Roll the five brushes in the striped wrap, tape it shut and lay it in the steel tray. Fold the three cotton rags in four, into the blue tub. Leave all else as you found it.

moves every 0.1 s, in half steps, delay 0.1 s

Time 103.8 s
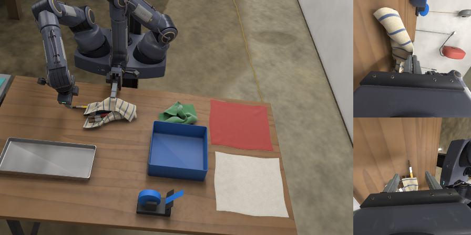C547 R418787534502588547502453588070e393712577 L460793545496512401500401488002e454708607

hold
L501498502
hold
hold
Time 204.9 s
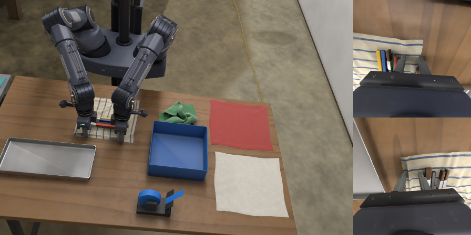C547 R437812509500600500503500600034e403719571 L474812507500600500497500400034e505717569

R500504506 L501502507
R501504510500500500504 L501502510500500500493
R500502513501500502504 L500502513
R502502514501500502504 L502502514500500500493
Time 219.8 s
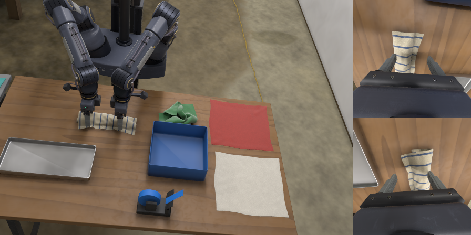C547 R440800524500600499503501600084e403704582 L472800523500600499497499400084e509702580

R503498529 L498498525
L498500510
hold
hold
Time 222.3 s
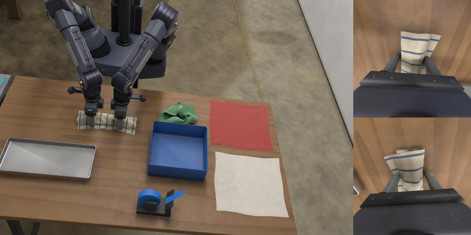C547 R441812528500600500503500600072e404706580 L471812527500600500497500400067e508705578

L501498502500500500497
R498498501500500500497
L500498503500500500497
R501498502500500500497 L498498501
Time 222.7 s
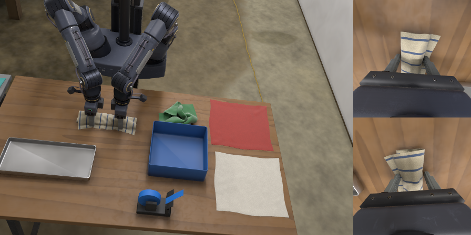C547 R441812529500600500503500600066e404706580 L471812527500600500497500400061e508705578

L498498501500500500497
R501500502500500500497
L501500502500500500497
R498498501500500500497
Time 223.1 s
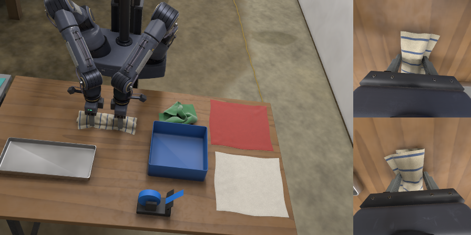C547 R441812529500600501503499600060e404706580 L471812527500600500497500400055e508705578

L501498502499500498497
R501498502498500501497
L498498501500500500497
R500498503500500500497
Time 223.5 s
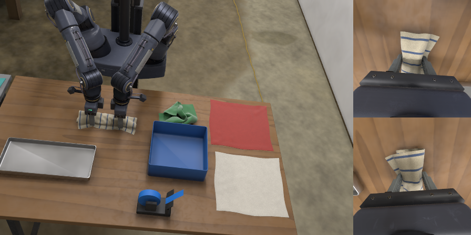C547 R441812528499600500503500600054e404706580 L471811527500600500497500400049e507705578

L500500503498500501497
R500500503500500500497
R501500502 L501498502500500500500
R500498500500500500497
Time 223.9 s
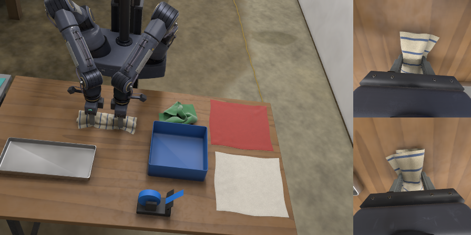C547 R441812529499600500503500600046e404706580 L471811527500600500497500400047e508705578

hold
R500498503499500498497
hold
R501500502500500500500
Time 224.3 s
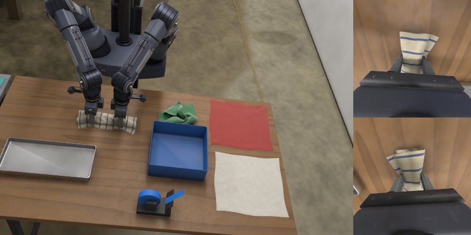C547 R441812529500600500503500600045e404706580 L471811527500600500497500400047e508705578

R500500500500500500496
R498498501500500500509
hold
hold
hold
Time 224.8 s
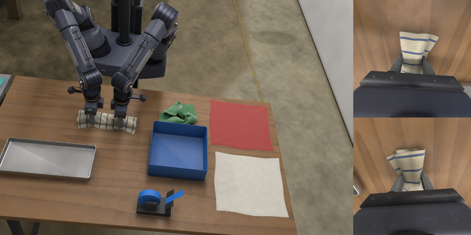C547 R441812529500600500503500600046e404706580 L471811527500600500497500400047e508705578

hold
R501500502
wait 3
R500496503490500501500 L500498503490500501500
R500494503480500501500 L500496503480500501500
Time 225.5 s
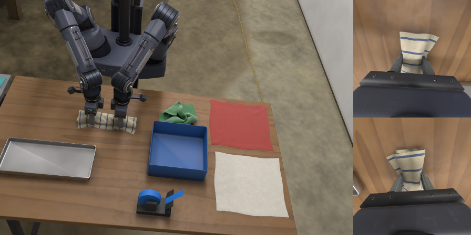C547 R441811529500600495503505600046e404705581 L471811527500600495497495400047e508704579

R500492503477500501500 L500492503477500501500
R500492503477500501500 L500492503477500501500
R501492502476500499500 L500492503476500499500
R500492503476500499500 L500492503476500499500
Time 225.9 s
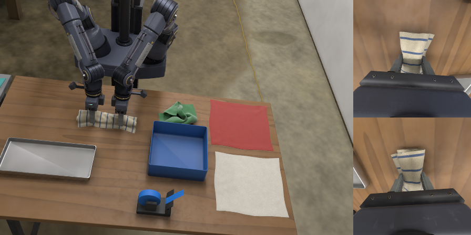C547 R441810529500598480503520598045e406699586 L471810528499598480497480402047e505698585

R500492503476500502500 L500492503477500501500
R500492503476500502500 L501494502477500501500
R500494503477500501500 L501494502477500501500
R500494503482500500500 L501494504479500500500
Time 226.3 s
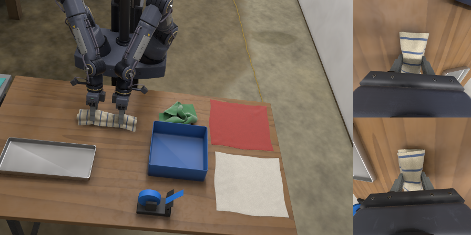C547 R441809529499593463503537593045e413694592 L471809528498593464497464407047e499694591

R501494504483500501500 L501494504482500500500
R500494506483500501500 L500494506482500500500
R500496503480500501500 L501496504482500500500
R500494503482500500500 L500494503484500500500
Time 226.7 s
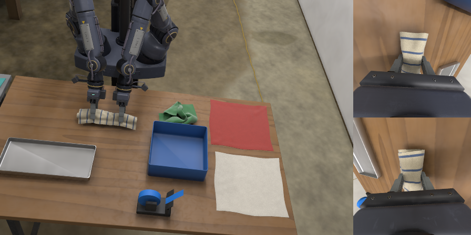C547 R441808529499587451502549587046e427692599 L471808529498587451497451413048e486692599

R501492502 L500494500490498501500
L500496500
hold
hold
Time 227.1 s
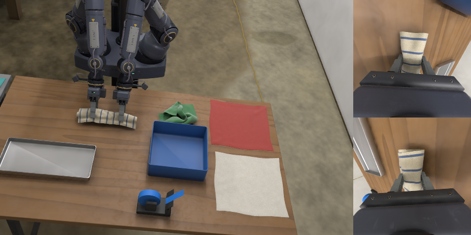C547 R441808529499585447502553585046e434692602 L471808528498585447498447415048e480693602

hold
hold
hold
R500500503
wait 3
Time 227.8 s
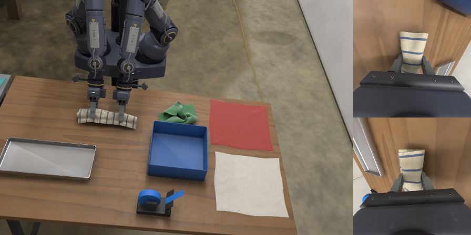C547 R441808529499585447502553585046e435692602 L471808528498585447498447415048e480693602

hold
hold
hold
hold
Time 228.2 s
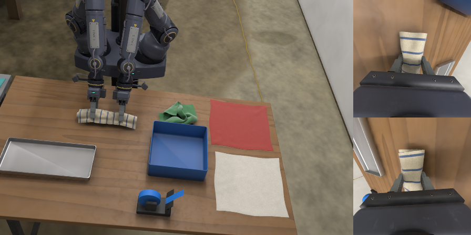C547 R441808529499585447502553585046e435692602 L471808528498585447498447415047e480693602

hold
L500498503499500498497e509498495
L501498502499500498496e518498490
L501500502500500500509e524498488
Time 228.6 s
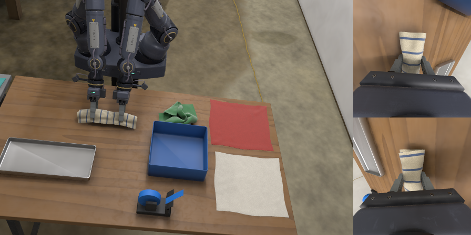C547 R441808529499585447503553585046e435692602 L471808528499585447497447415047e482692601

Le530498485
L500500503500500500497e536498480
L500500503500500500497e545498475
Le553500473
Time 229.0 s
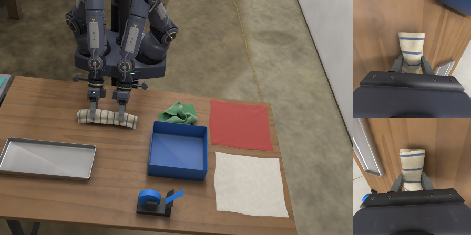C547 R441808529499585447502553585046e435692602 L471808529499585447497447415046e490692598

L500500500500500500497e558504472
R501498502 Le561508469
Le561512469
L500502503500502500496e558516469
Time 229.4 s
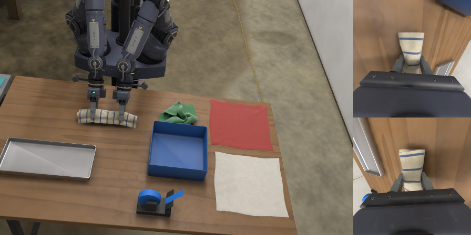C547 R441808530498585447502553585046e434692602 L471808528499585447497447415041e502693592

L500502503500502500509e559518468
L500502503500500500497e557522468
Le557528468
Le556532470
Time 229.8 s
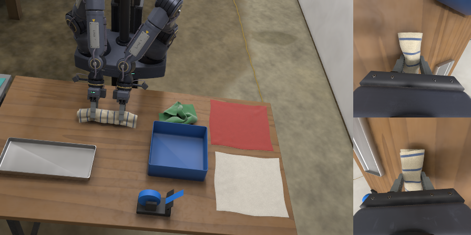C547 R441808529499585447502553585045e435692602 L471807528499585447497447415039e515697585

Le555534472
Le553538470
R498500501498502501497 L498500501500500500497e553542470
R500500503498502501509 Le553548470
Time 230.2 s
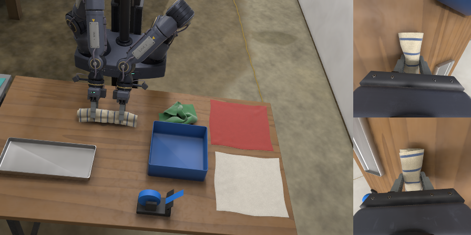C547 R441808529498585447503553585044e436692603 L471808529499585447497447415033e527705579

R500498503500500500500 Le552552472
R498498501
R498500501500500500497e506502500 Le515516493
Re515504503
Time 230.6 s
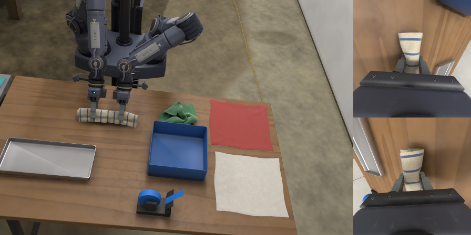C547 R441808530498585447503553585043e436692603 L471808528499585447497447415032e534713576

hold
hold
hold
R498498501500500500497
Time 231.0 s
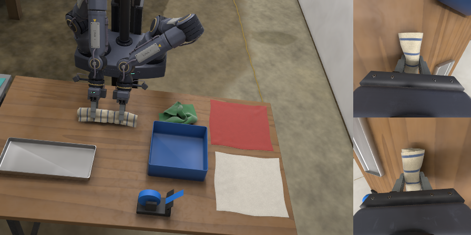C547 R441808530498585447503553585039e437692603 L471808528499585447497447415032e534713575

hold
R500500503500500500497
hold
hold
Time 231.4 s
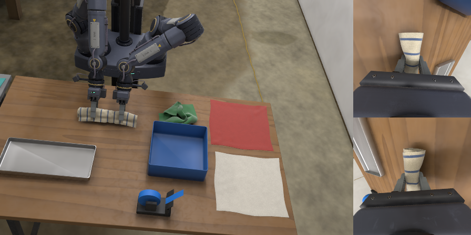C547 R441808530498585447503553585033e437692603 L471808528499585447497447415032e534713575

hold
R500498500
hold
hold
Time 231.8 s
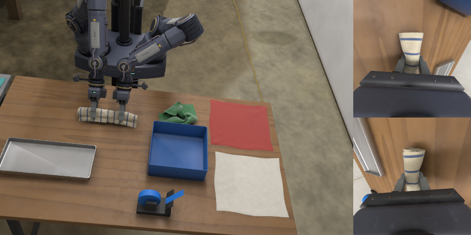C547 R441808530498585447503553585033e437692603 L471808528499585447497447415032e534713575

hold
hold
hold
hold
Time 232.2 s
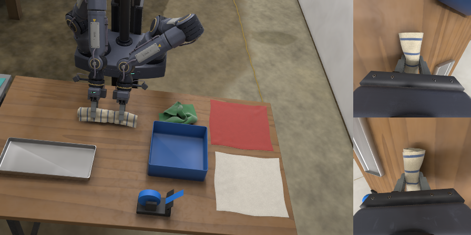C547 R441808530498585447503553585033e437692603 L471808528499585447497447415032e534713575

hold
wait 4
Re486500493
Re473498486
R498500501e462496483
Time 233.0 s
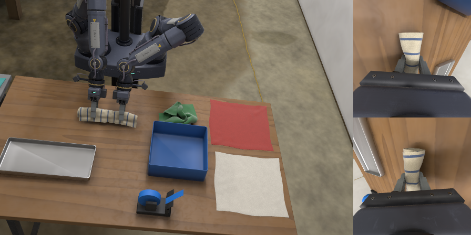C547 R441808530498585447503553585033e434692602 L471808528499585447497447415032e534713575

Re452498481
Re441500477
Re435502474
Re434506472
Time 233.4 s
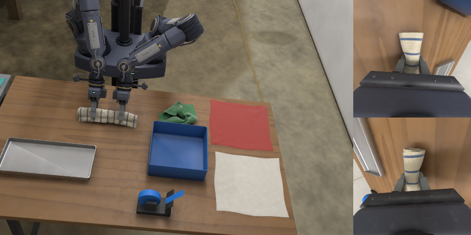C547 R441808530498585447503553585033e422692597 L471808528499585447497447415032e534713575

Re434512472
Re435516474
Re435520474
Re437522472
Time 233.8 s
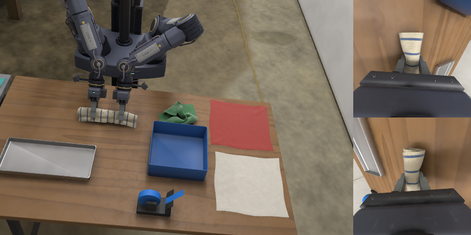C547 R441808530498585447503553585033e408695592 L471808528499585447497447415032e534713575

Re438526474
Re441532474
Re441536474
Re441540474
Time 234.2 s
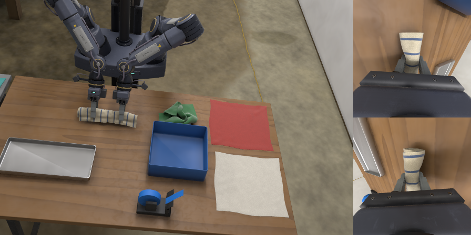C547 R441808530498585447503553585033e395701586 L471808528499585447497447415032e534713575

Re441546474
Re448546476
Re466532484
hold
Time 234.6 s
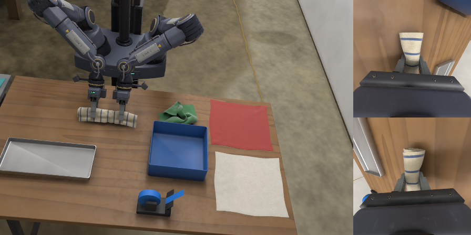C547 R441808530498585447503553585033e385709582 L471808528499585447497447415032e534713575

hold
hold
hold
hold
L500500500
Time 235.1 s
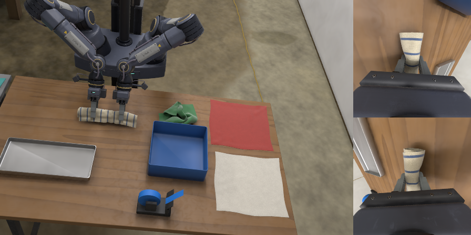C547 R441808530498585447503553585033e385710582 L471808528499585447497447415032e534713575

R500502500 L500502500
R500504500499500498500 L500504500
R502504499 L500504500
hold
